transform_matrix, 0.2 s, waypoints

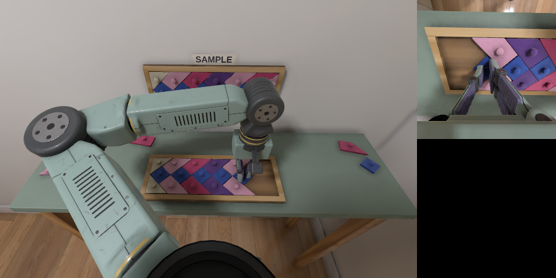R 547 -89 34, 0 0 -100, -2 100 0, 11. Base. Camera 235 2 511, 67 2 -74, 3 -100 0
matrix: -1.000 -0.021 0.002 0.547 -0.021 1.000 0.000 -0.089 -0.002 0.000 -1.000 0.034; gripper: 0.011
base: 0.000 0.000 0.000

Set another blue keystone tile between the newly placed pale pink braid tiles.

gripper: 0.025
